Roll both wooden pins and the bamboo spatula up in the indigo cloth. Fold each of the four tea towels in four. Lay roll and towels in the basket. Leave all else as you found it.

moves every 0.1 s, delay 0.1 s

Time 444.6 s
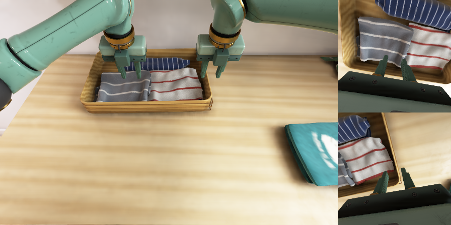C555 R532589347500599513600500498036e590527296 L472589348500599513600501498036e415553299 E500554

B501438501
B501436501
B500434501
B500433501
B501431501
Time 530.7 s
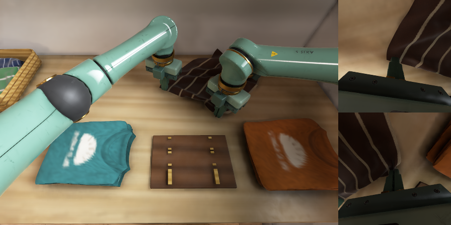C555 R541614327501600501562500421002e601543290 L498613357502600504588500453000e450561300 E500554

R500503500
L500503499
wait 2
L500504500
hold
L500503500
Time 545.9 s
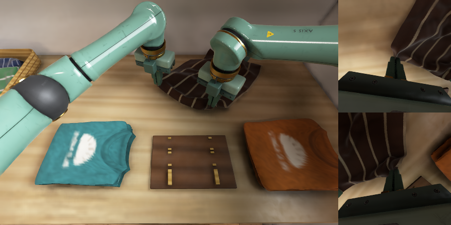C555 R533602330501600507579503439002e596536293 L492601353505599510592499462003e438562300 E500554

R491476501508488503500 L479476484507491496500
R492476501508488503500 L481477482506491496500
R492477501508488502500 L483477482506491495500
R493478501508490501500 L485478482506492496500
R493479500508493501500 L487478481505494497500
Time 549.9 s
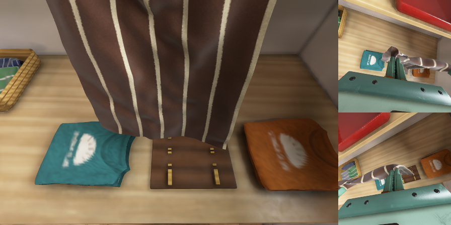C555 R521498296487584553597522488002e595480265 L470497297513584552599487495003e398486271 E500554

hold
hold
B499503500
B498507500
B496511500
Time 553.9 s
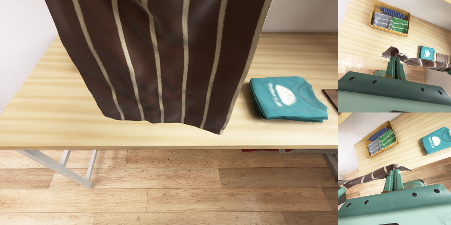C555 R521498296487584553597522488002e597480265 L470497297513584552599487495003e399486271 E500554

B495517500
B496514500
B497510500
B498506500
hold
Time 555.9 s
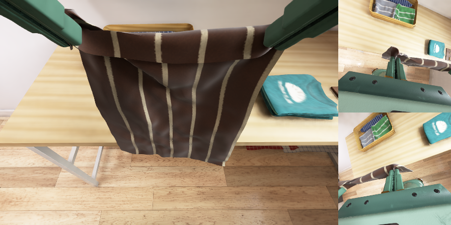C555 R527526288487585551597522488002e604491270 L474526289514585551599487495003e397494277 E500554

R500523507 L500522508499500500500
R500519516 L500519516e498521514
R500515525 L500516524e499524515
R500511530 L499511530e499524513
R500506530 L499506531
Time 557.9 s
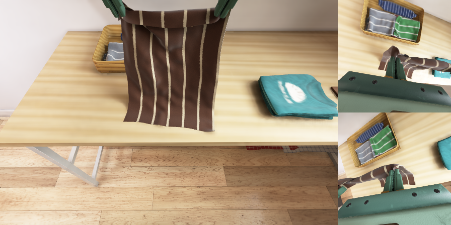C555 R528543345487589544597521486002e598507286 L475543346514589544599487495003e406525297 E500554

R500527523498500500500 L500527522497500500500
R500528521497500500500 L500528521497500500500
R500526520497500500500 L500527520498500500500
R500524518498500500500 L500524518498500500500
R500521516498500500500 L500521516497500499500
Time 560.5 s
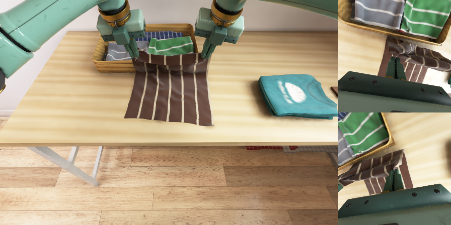C555 R528580357488597522598515487002e588526296 L476580360513597522599488497003e416547301 E500554

R501517482496498499500 L501516485496502502500
R501516481495498499500 L500516484496502501500
R501515481495499498500 L501516484495502501500e498511497
R501515482495499498500 L501515484495502501500
R501516482495499499500 L501515484495502501500
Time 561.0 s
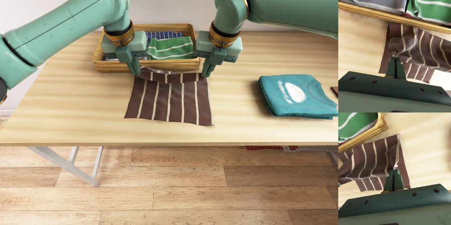C555 R529590347490599513599511488002e591530295 L476590351510599513599490494003e415552299 E500554

R500516482495499499500 L501515485495501501500
R501515482495499499500 L501516485494501501500
R501515482494499499500e503511499 L501515485494502501500
R501514482494499499500 L501515485494502501500
R501513483494499499500 L501514485494502501500
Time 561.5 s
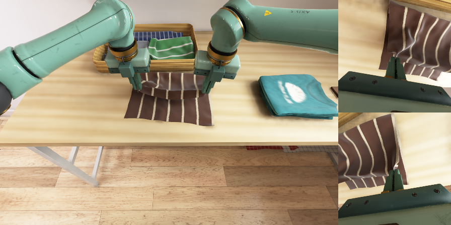C555 R529599338492600503599508489002e593534295 L476599343508600503599492492003e414556298 E500554

R501513483494499499500 L501512485494502501500
R500512483494499499500 L501511484494501501500
R500511483494499499500 L500510484494501501500
R500509483494500499500 L500508484494500501500
R500508483494500499500 L500507484495500501500
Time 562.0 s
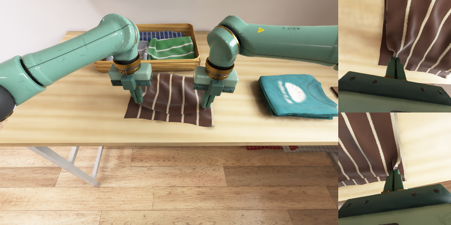C555 R529606329494599492599506490002e593538295 L477606335506599491599493490003e414558297 E500554

R500507484496500499500 L500506484496500501500
R500506484497500500500 L500506484497500500500
R500505484497500500500 L500505484497500500500
R500504486 L500504486
R500502491499500500500 L500502491499500500500
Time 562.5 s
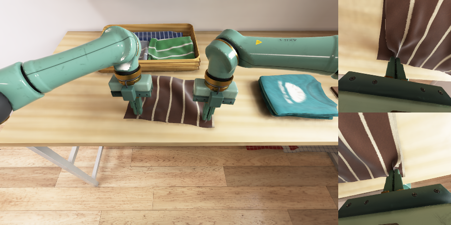C555 R529610320494599484599504490002e594540294 L476610326505599484599493491003e412560296 E500554

hold
hold
hold
hold
R500500500501500499500 L500500501501500501500
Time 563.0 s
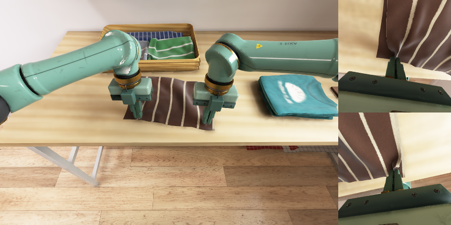C555 R529611318494598483599504489002e595541294 L476610324505598483599493491003e411560296 E500554

R500503504505499497500 L500502504505501504500
R499504508508499495500 L499504506508501506500
R499502506506500496500 L499504504506500504500
R500501501 L500504501
L500503499
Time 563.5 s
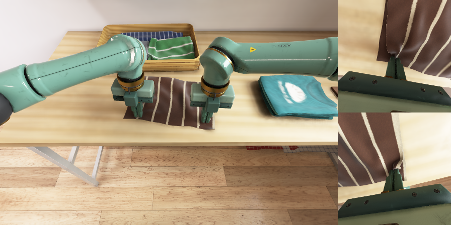C555 R529612320500600491600499490002e593540295 L476612326499600491599500490003e412560296 E500554

L500502499
R500500500
hold
R500500500 L500501499
R500500500500500500510 L499501499500500500512
R502500499 L497501499
R505500499500500500512 L494501500499500500515
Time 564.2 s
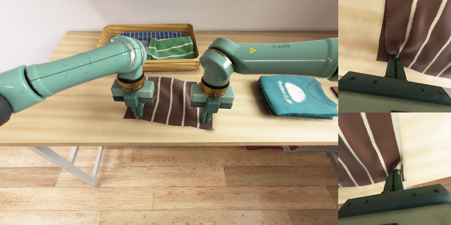C555 R529613320500600491600499490012e592540295 L476612326499600492599500490014e412560296 E500554

R506499499 L492501500
R506499499500500500510 L491501500500500501513
R506500499 L491501500
R506500499 L492501500500500500500
R503500500
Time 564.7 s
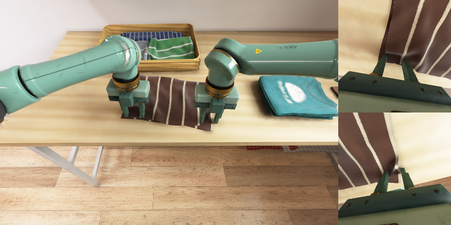C555 R532613320500600491600499490034e595540294 L472612326498600492599501490042e409560295 E500554

hold
hold
R500498499500500500508 L499499499
R500487498502499500500 L499488499502499500504
R500474498504498501505 L499475498504498500500
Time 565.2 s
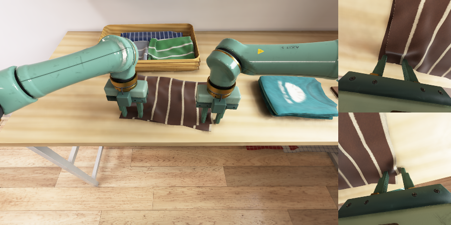C555 R533613320500600491600499490039e596540293 L471612326499600491599500490042e408560295 E500554

R501471497504498501500 L500471494505497500500
R504475497503497500500 L501474491505497500500
R506478498502497499500 L501477486505497500500
R508479499502497500500 L501479482506497500500
R510481499502497500500 L502481477506497499500
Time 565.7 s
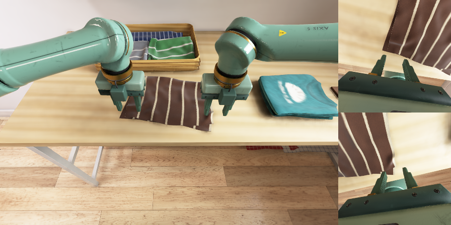C555 R534599319500600497600500495044e600532291 L471599322499600501600501495046e404551295 E500554

R511485499502497500503 L502485475505497499500
R507491500 L501492484503498500500
hold
hold
hold
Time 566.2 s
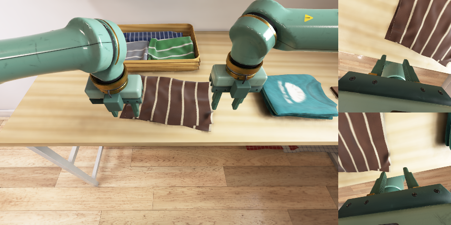C555 R538593319500600500600500499047e604528288 L472593313500600509600500499046e400545294 E500554

L500499499
Le501503500
hold
hold
hold
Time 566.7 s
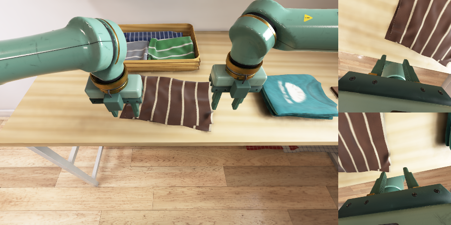C555 R538593319500600500600500499047e604528288 L472593313500600508600500499046e400546294 E500554

hold
B502500500
B505500500
B509500500
B512501500
B515501501
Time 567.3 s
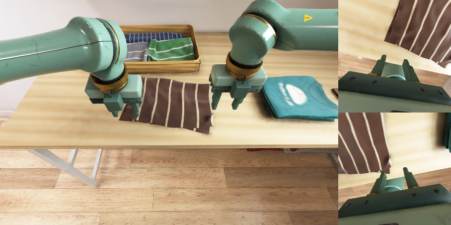C555 R538593319500600500600500499047e604528287 L472593313500600508600500499046e401546294 E500554

B517500501
B519500500
B520501500
B520501501
B520500501
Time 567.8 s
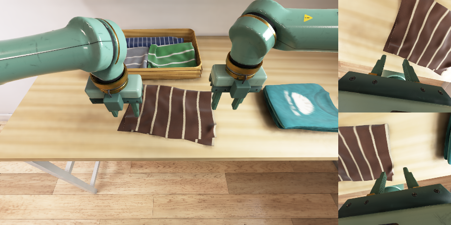C555 R538593319500600500600500499047e604528287 L472593313500600508600500499046e401546293 E500554

B519500500
B518500500
B515500500
B512500500
B509500500
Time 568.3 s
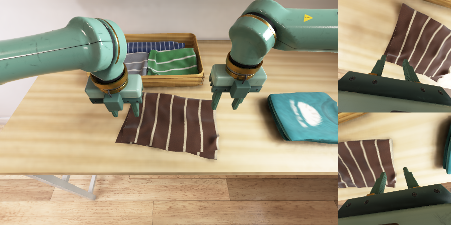C555 R538593319500600500600500499047e604528287 L472593313500600508600500499046e401546293 E500554

B505501500
hold
hold
hold
hold
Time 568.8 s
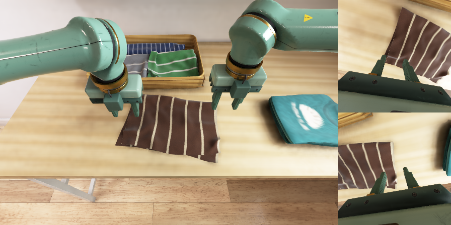C555 R538593319500600500600500499047e604528288 L472593313500600508600500499046e401546294 E500554

hold
hold
hold
R492500509500501500500 L508500494500501500500
R484500519499502500500 L516501488501502500500
R481500521499502500500 L519502486501502500500
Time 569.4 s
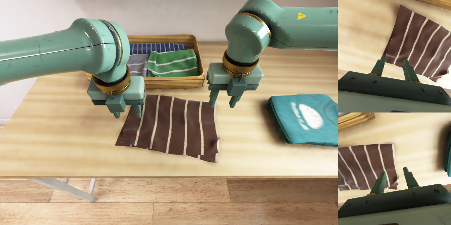C555 R536593322500600500600500498047e602528289 L474593312500600509600500498046e401546295 E500554

R481499519499503500500 L519502487501502500500
R480499517499503500500 L519503487501503500500
R480500516499502500500 L518504488500503500500
R479501514500502500500 L518505489500502500500
R479501512500502500500 L518506489500502499500e517508505
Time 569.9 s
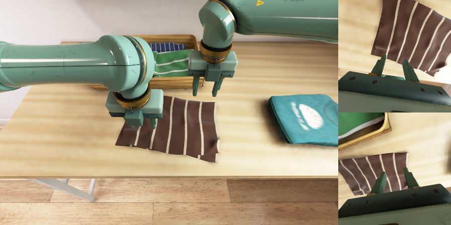C555 R525593332500600497600500493047e588528296 L484595305499600510600501493046e411546299 E500554

R478503510500502500500 L518508489499503499500
R477506509500503500500 L518511490498503500500
R477511509 L517516491497502500500
R476515508500502500500 L517520491497502500500
R475518506500502501500 L517522491497502499500
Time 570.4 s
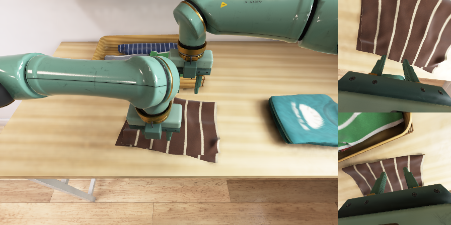C555 R513597338500600495599499489047e574531301 L494602299500600507599501489046e420550301 E500554

R476518504500502501500 L516522492497502499500e514522497
R485511502 L510514495e509516497
hold
L500500499
hold
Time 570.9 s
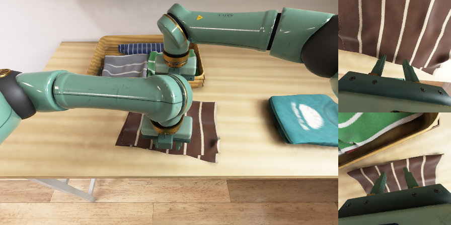C555 R505603340499600495599500487047e564536302 L499610297500600503599500487046e426558300 E500554

hold
hold
R500506500500502500500 L500501499500502500500
R500512501500503500500 L500502499499503500500
R500513501500503500500 L500503499498503501500
R500513501500503500500 L500503499498503501500
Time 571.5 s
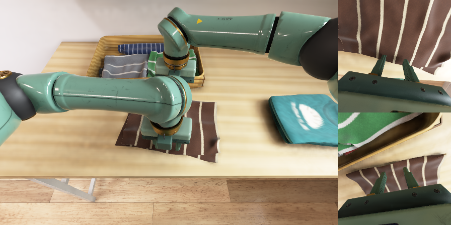C555 R505606340499600495599500484047e564538302 L499610297501600503599500484046e426559300 E500554

R500513501500503500500 L500503499499503500500
R500512501500503500500 L500503499499503500500
R500507501
R500502500500501500497 L500500500
R500500499500500500509
